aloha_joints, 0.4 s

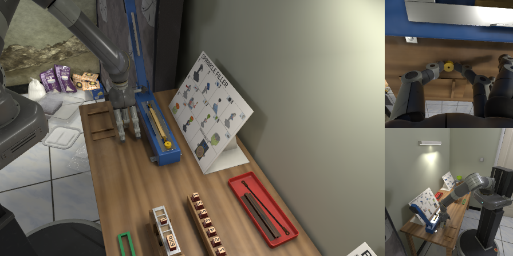R joints -37 67 -46 116 71 48 51, 512 -30 24, 0 0 -100, -64 -77 0, 18, tips 0 -22 175, 30 114 165, 0 19 177, -30 113 167. Torso joints 861. Base. Camera -217 -700 868, 67 32 -67, 48 -88 6
[-0.637, 1.167, -0.795, 2.017, 1.232, 0.841, 0.886, 0.12, 0.000, -0.022, 0.175, 0.030, 0.114, 0.165, 0.000, 0.019, 0.177, -0.030, 0.113, 0.167, 0.861, 0.000, 0.000, 0.000]

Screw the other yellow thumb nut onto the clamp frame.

[-0.647, 1.141, -0.813, 2.030, 1.200, 0.851, 0.898, 0.02, 0.000, -0.010, 0.171, 0.030, 0.102, 0.173, 0.000, 0.000, 0.169, -0.030, 0.100, 0.174, 0.861, 0.000, 0.000, 0.000]
